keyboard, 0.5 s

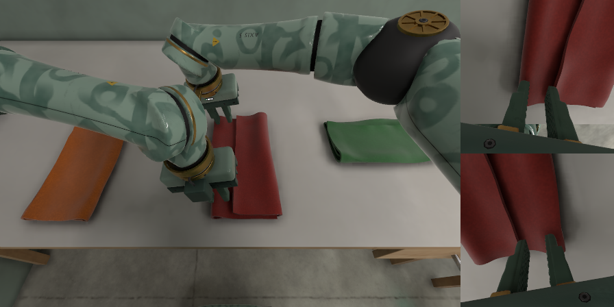R -18 380 383, 23 95 19, -97 22 4, 20. L -24 377 172, 23 97 1, 97 -23 0, 20. Base. Head 0 54. Camera 1225, 0 81 58, 100 0 0

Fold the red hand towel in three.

R> a10 r3 q1 j4 L> a9 r3 j3
